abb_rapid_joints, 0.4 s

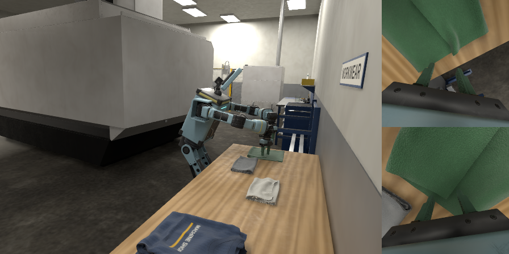R joints 105 21 -100 77 86 -76 -89, 559 -114 841, 0 -1 -100, 57 82 -1, 54. L joints 102 26 -83 81 79 -91 -81, 566 138 910, 1 1 -100, -70 71 0, 53. Torso joints 440. Base. Camera 756 -2111 1449, -39 90 -20, 92 40 2
T_ROB_R: MoveAbsJ [105.3,21.0,-100.4,76.6,85.8,-76.2,-88.6], vmax, fine, tool0;
T_ROB_R: g_MoveTo 54.3;
T_ROB_L: MoveAbsJ [102.2,25.7,-83.3,80.8,79.4,-90.7,-80.7], vmax, fine, tool0;
T_ROB_L: g_MoveTo 52.9;
Set_torso [439.6];
Set_base [0.0,0.0,0.0];

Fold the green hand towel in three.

T_ROB_R: MoveAbsJ [103.2,20.7,-100.9,75.4,84.3,-74.6,-88.8], vmax, fine, tool0;
T_ROB_L: MoveAbsJ [102.2,25.7,-83.3,80.9,79.4,-90.7,-80.7], vmax, fine, tool0;
Set_base [0.1,0.0,0.0];
